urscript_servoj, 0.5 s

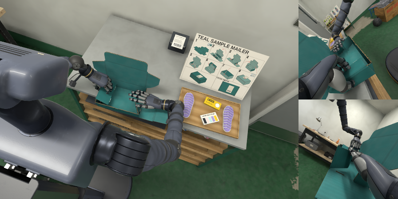R joints 21 27 -26 55 112 -87 -106, 432 -156 831, -13 63 -77, 1 78 63, 27, tips 56 105 72, 27 141 100, 4 153 102, -18 145 97, -39 123 85. L joints 40 41 -68 102 77 -50 -42, 424 65 893, 3 -7 -100, -5 100 -7, 37, tips 15 -21 124, 21 -72 125, 4 -74 125, -13 -67 122, -28 -69 109. Torso joints 816. Base. Camera -39 -268 1856, 46 7 -88, 32 -94 10
servoj([0.3583, 0.4677, -0.4561, 0.9568, 1.9540, -1.5141, -1.8421]) # right
rq_move(182) # right
set_thumb([0.056, 0.105, 0.072]) # right
set_index([0.027, 0.141, 0.100]) # right
set_middle([0.004, 0.153, 0.102]) # right
set_ring([-0.018, 0.145, 0.097]) # right
set_little([-0.039, 0.123, 0.085]) # right
servoj([0.7020, 0.7184, -1.1904, 1.7846, 1.3442, -0.8708, -0.7316]) # left
rq_move(157) # left
set_thumb([0.015, -0.021, 0.124]) # left
set_index([0.021, -0.072, 0.125]) # left
set_middle([0.004, -0.074, 0.125]) # left
set_ring([-0.013, -0.067, 0.122]) # left
set_little([-0.028, -0.069, 0.109]) # left
set_torso([0.816])
set_base([0.000, 0.000, 0.0000])

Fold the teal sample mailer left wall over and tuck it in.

servoj([0.3733, 0.4665, -0.4763, 0.9354, 1.9534, -1.5314, -1.7080]) # right
rq_move(174) # right
set_thumb([0.052, 0.102, 0.079]) # right
set_index([0.027, 0.144, 0.096]) # right
set_middle([0.004, 0.154, 0.102]) # right
set_ring([-0.017, 0.145, 0.097]) # right
set_little([-0.042, 0.121, 0.087]) # right
servoj([0.7137, 0.7199, -1.1863, 1.7928, 1.3529, -0.8934, -0.7199]) # left
rq_move(161) # left
set_middle([0.004, -0.073, 0.125]) # left
set_base([0.000, 0.000, 0.0004])
